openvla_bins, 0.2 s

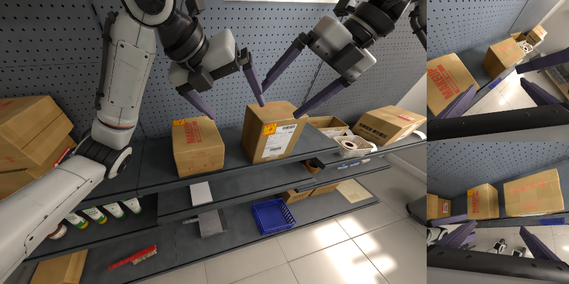R 179 -105 379, -47 52 71, 88 35 32, 128. L 53 -89 371, 52 37 77, 85 -14 -51, 128. Base. Head 5 41. Camera 1370, 0 -75 -66

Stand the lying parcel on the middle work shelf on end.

128 128 128 128 128 128 255 128 128 128 128 128 128 255 129 128 131 128 128
